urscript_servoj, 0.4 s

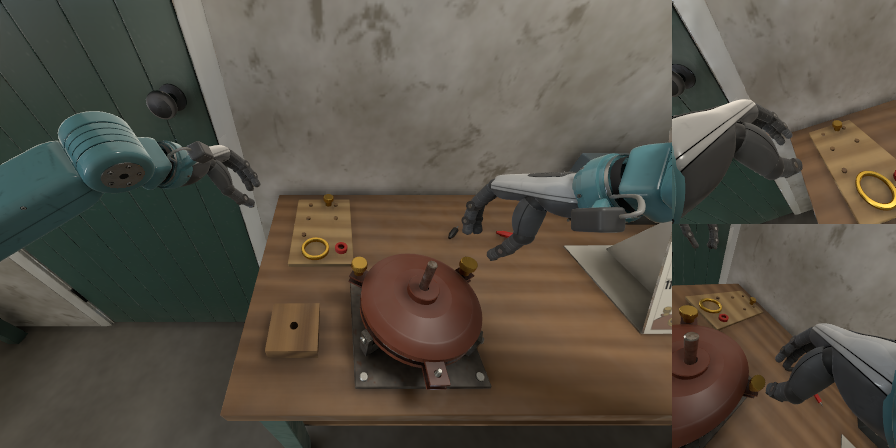R joints 76 62 -36 135 69 -89 52, 492 -219 142, 2 14 -99, 98 20 5, 34, tips 15 22 124, 24 71 126, 7 71 125. L joints 86 51 -59 112 54 -64 73, 633 165 125, 16 -46 -87, -99 -12 -12, 34, tips 15 -22 124, 23 -72 126, 6 -71 126. Torso joints 140. Base. Head 0 43. Camera 230 0 415, 73 0 -68, 0 -100 0
servoj([1.3197, 1.0735, -0.6254, 2.3581, 1.2065, -1.5457, 0.9076]) # right
rq_move(164) # right
set_thumb([0.015, 0.022, 0.124]) # right
set_index([0.024, 0.071, 0.126]) # right
set_middle([0.007, 0.071, 0.125]) # right
servoj([1.5036, 0.8963, -1.0332, 1.9519, 0.9500, -1.1226, 1.2747]) # left
rq_move(164) # left
set_thumb([0.015, -0.022, 0.124]) # left
set_index([0.023, -0.072, 0.126]) # left
set_middle([0.006, -0.071, 0.126]) # left
set_torso([0.140])
set_base([0.000, 0.000, 0.0000])
set_head([-0.0015, 0.7495])

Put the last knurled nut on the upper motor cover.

servoj([1.1981, 1.2078, -0.5460, 2.3560, 1.1785, -1.3524, 1.1140]) # right
set_thumb([0.015, 0.022, 0.125]) # right
set_index([0.024, 0.072, 0.126]) # right
servoj([1.6117, 0.6477, -1.1492, 1.6682, 0.9952, -1.1269, 0.9513]) # left
set_base([0.000, 0.000, 0.0001])
set_head([-0.0027, 0.7482])
